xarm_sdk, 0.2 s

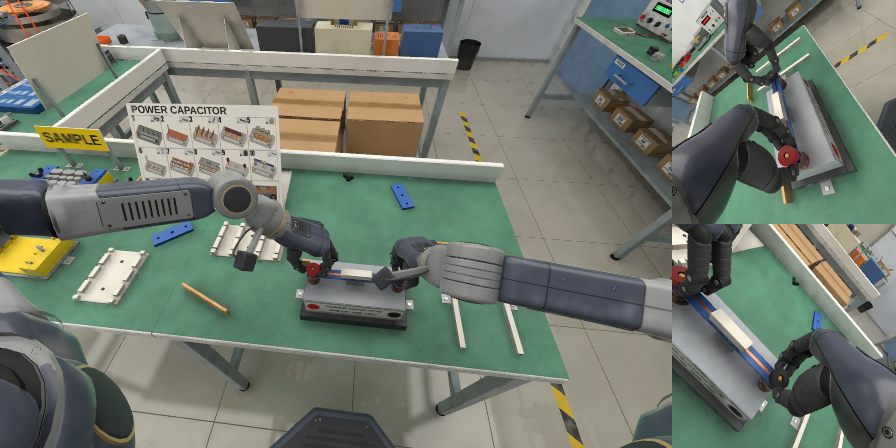R 412 -96 131, 0 0 -100, 97 26 0, 19, tips 11 30 124, 23 64 125, 6 63 124, -10 43 56, -22 42 51. L 411 91 132, 0 0 -100, -15 99 0, 24, tips 15 -26 125, 26 -64 126, 6 -67 126, -10 -43 56, -22 -42 51. Base. Head 6 50. Camera 110 8 648, 64 7 -77, 11 -99 0
right.set_servo_cartesian([412.4, -95.6, 130.5, -179.8, -0.1, 105.0])
right.set_gripper_position(167)
right.move_thumb(11.3, 29.7, 123.8)
right.move_index(23.2, 64.3, 124.9)
right.move_middle(5.6, 62.9, 124.3)
right.move_ring(-10.1, 43.2, 55.7)
right.move_little(-22.0, 41.9, 50.5)
left.set_servo_cartesian([411.4, 90.7, 131.9, 179.9, 0.2, -171.4])
left.set_gripper_position(213)
left.move_thumb(14.9, -26.3, 124.5)
left.move_index(26.0, -63.7, 125.6)
left.move_middle(6.5, -67.1, 125.9)
left.move_ring(-10.3, -42.8, 55.7)
left.move_little(-22.0, -41.7, 51.1)
base.move(0.0, 0.0, 0.0)
head.move(6.3, 50.1)

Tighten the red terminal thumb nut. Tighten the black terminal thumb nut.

right.set_servo_cartesian([412.5, -94.8, 131.0, -179.7, -0.1, 104.6])
right.set_gripper_position(34)
right.move_thumb(28.3, 65.7, 106.7)
right.move_index(20.3, 45.6, 117.8)
right.move_middle(5.3, 48.7, 118.2)
right.move_ring(-10.6, 42.8, 55.2)
right.move_little(-21.6, 41.9, 50.5)
left.set_servo_cartesian([411.4, 91.4, 130.4, 179.8, 0.2, -158.4])
left.set_gripper_position(288)
left.move_thumb(14.9, -21.3, 123.5)
left.move_index(26.0, -70.7, 124.6)
left.move_middle(6.5, -73.1, 124.9)
left.move_ring(-10.3, -41.8, 57.6)
left.move_little(-22.0, -40.7, 52.1)
base.move(-0.1, 0.1, 0.0)
